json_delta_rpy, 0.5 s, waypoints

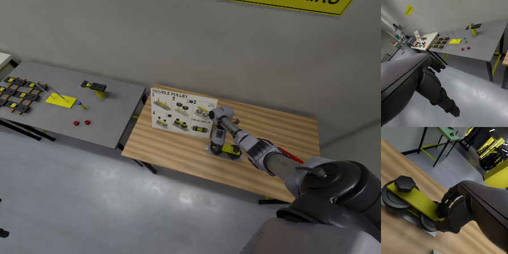R 329 -398 965, 2 0 -100, -56 83 -1, 50, tips 15 14 124, 23 79 125, 5 79 125, -11 40 66, -27 38 59. L 592 425 1312, 0 0 -100, -100 0 0, 96, tips 15 12 123, 26 -105 124, 5 -106 125, -16 -106 122, -40 -102 103. Base. Camera 205 -43 1883, 32 -30 -90, -69 -73 0

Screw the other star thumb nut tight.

{"right": {"position": {"x": -0.4, "y": 2.0, "z": 1.6}, "rotation": {"roll": -0.3, "pitch": 1.0, "yaw": 8.1}, "thumb": {"thumb_x": -0.2, "thumb_y": 0.6, "thumb_z": 0.0}, "index": {"index_x": 0.1, "index_y": 0.3, "index_z": 0.2}, "ring": {"ring_x": -0.2, "ring_y": 0.0, "ring_z": 0.1}, "little": {"little_x": -0.3, "little_y": -0.2, "little_z": -0.7}}, "left": {"position": {"x": -0.3, "y": 0.0, "z": -0.2}, "rotation": {"roll": -0.1, "pitch": 0.1, "yaw": 0.0}}, "base": {"forward": 0.1, "left": -0.1, "turn_left": 0.0}}
